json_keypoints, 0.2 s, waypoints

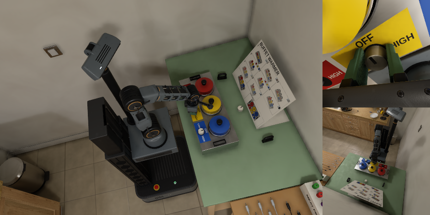R 332 48 950, 0 0 -100, -37 -93 0, 31. Base. Camera 221 -650 2240, -5 51 -86, 97 -20 -17
{"arm": {"points": [332.2, 48.1, 1070.0, 341.5, 72.0, 950.0, 322.2, 24.3, 950.0]}, "base": [0.0, 0.0, 0.000]}

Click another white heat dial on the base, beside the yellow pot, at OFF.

{"arm": {"points": [333.7, 47.5, 1070.0, 345.3, 78.7, 950.0, 320.3, 17.1, 950.0]}}
